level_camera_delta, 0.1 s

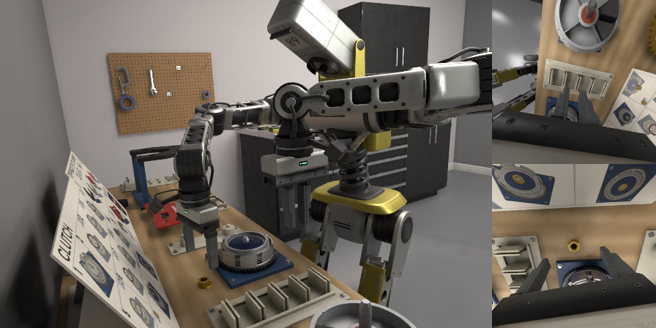R -125 344 650, 0 100 -1, -60 1 80, 94. L 77 225 536, 0 100 0, -89 0 -46, 18. Base. Camera 416, -1 22 98, 100 7 0

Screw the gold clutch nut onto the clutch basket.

R500503500500500500460 L500500500 B500500500
